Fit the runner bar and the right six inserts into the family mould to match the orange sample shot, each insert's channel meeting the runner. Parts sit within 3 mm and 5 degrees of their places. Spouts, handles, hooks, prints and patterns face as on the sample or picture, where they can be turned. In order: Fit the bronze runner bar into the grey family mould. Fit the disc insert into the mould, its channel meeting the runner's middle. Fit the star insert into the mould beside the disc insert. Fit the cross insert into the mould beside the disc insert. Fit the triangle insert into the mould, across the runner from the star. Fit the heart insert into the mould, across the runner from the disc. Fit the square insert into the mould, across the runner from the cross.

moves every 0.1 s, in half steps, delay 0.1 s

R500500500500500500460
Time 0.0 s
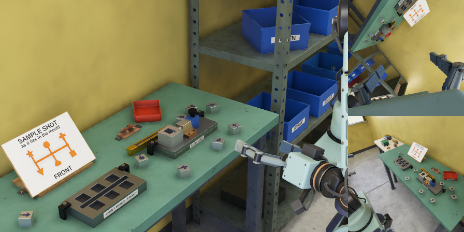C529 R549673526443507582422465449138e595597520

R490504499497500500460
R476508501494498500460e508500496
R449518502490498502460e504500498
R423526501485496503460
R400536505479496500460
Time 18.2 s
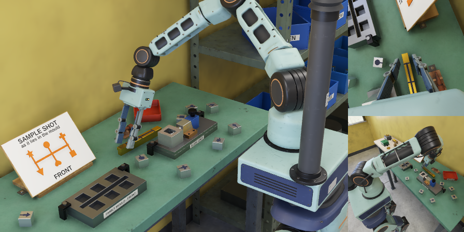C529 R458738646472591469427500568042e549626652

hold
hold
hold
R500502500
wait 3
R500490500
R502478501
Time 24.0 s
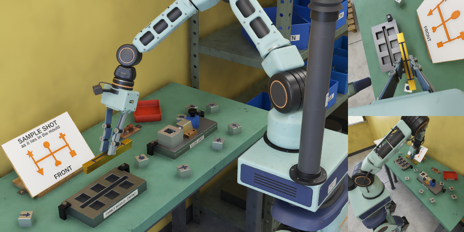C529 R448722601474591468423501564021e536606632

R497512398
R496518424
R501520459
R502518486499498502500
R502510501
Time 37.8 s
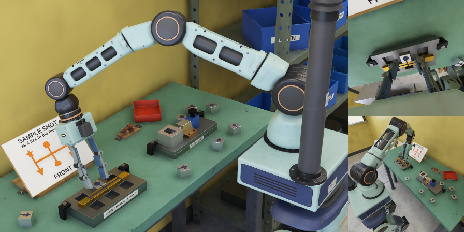C529 R441730585529593478561500580050e501624601

R564454546507468511500
R580466560507462514500
R589476565506458515500
R589482565506454515500
R589486565506452515500
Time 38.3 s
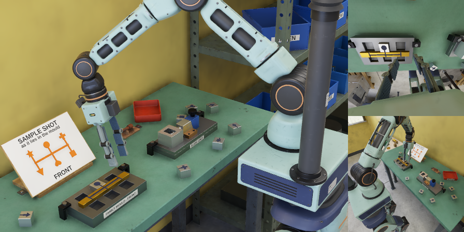C529 R463720602520598494526501597050e520600606

R589488565504452517500
R589490565501452517500
R586490562499452517500
R585490564496452517500
R587490565496450517500
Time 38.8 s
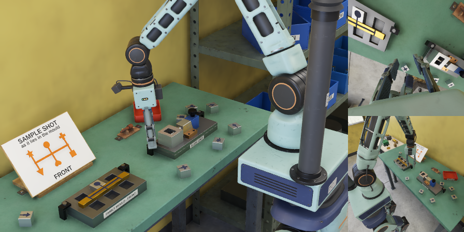C529 R485717618505600500484500599050e546584608

R585490564493452518500
R582490564493452518500e596488526
R582490567491452516500
R584492568490452515500
R586492569487452513500
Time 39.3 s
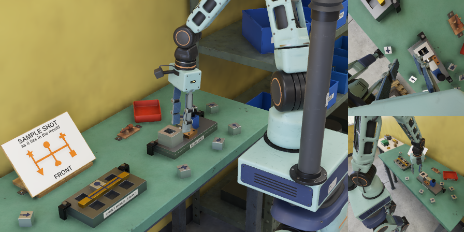C529 R511714638488599491438500579050e573582615

R584492571487454513500
R589494575487454513500
R589498572487456510500
R578516560485456508500
R563538543486460507500
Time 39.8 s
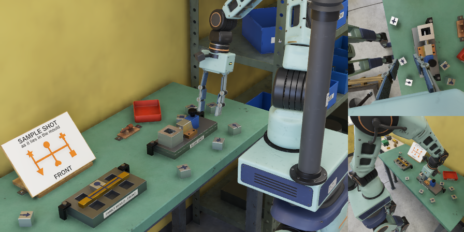C529 R532713655485595473413500549050e595593630

R535556514492472504500
R506566487496484502500
R491554479498492499500
R494536485
R498516493
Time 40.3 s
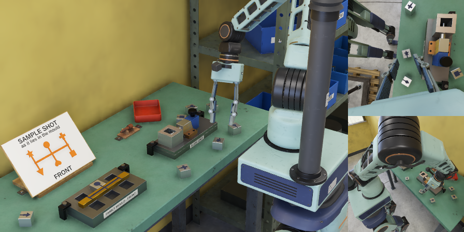C529 R537727656488592464405500531050e597604641

R498506496
hold
R500500500
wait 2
R495504496
R492512491502502501500
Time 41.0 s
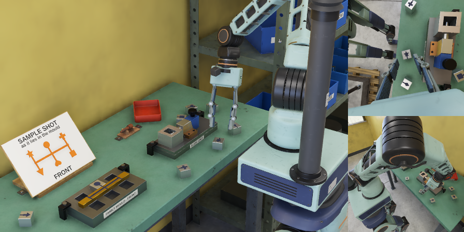C529 R537729656488593464405500532050e596604641

R490524484
R489532483
R492534485
R495530488
R496520492
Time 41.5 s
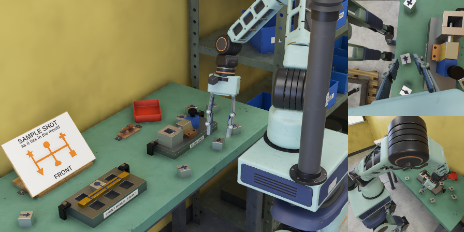C529 R535737652488593465405500532050e594608644

R498510496
R498506499
hold
R500500500
R500500500500500500472
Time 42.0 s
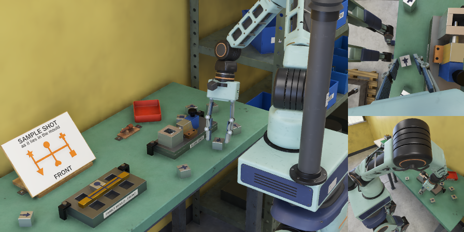C529 R534739651488593465405500532050e594608645

hold
hold
hold
hold
hold
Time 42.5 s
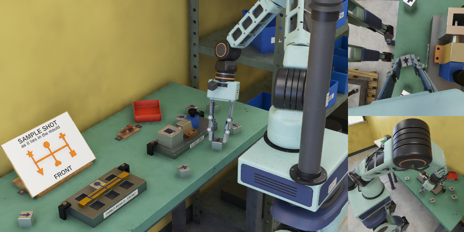C529 R534739651488593465405500532033e594608645

hold
hold
R500488500
R500472500500502500500
R495448496500510500500
R488426493500520500500
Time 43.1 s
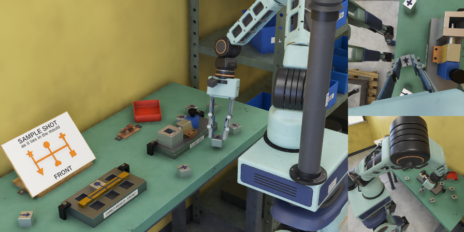C529 R534731650486593466407499537033e594604641

R466416485500528500500
R442418475497534500500
R422438466497536500500
R407458461500538500500
R401476459500540500500
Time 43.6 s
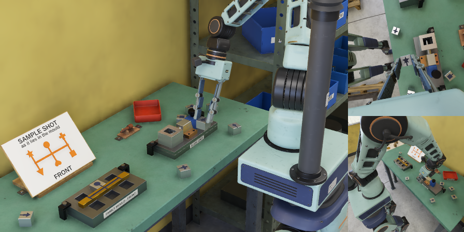C529 R514714642476593473425500566033e588590628

R403488457499542502500
R403496457499542502500
R402498455499544502500
R401498453500544500500
R406498450500544500500
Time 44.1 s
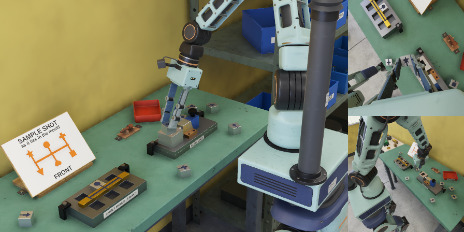C529 R487713629467593485458500591033e570585621

R409500447500544500500
R409500444502546501500e422490447
R414498444502544501500e427494444
R418496442500542500500e426496438
R422498437499540502500e429498430
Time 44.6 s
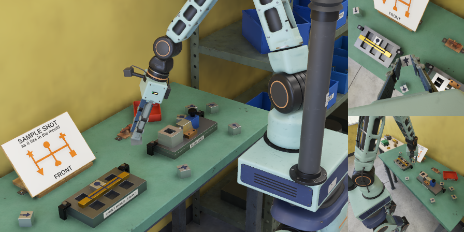C529 R463713613463593500498500600033e548583606

R428498434499538502500e435502425
R431496427500538500500e441506421
R433498421500540500500e443510421
R434500413502540501500e443516416
R435504406502540501500e444522411
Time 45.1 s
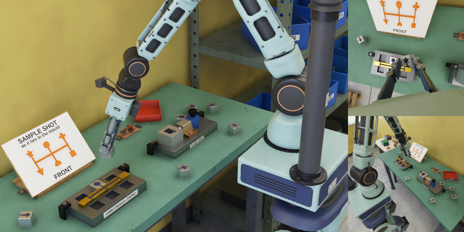C529 R444713592466593513534499594033e531585584

R438514406500540503500
R439528407499538502500
R449542424499532502500
R469552453500524503500
R487550476500516503500
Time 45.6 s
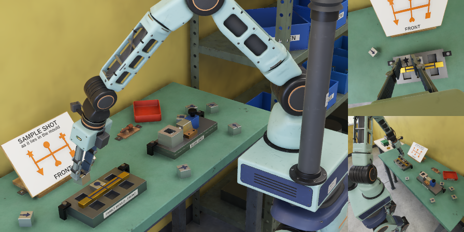C529 R431724573471593523560499580033e516597564

R496534492499508502500
R498518499
R500508500
hold
hold
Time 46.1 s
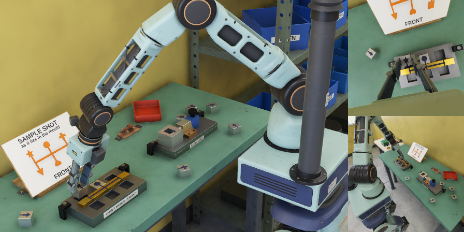C529 R431728572471593523562500578033e513600561

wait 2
R504500498
R508500496
R509500495
R508500494
R507502495
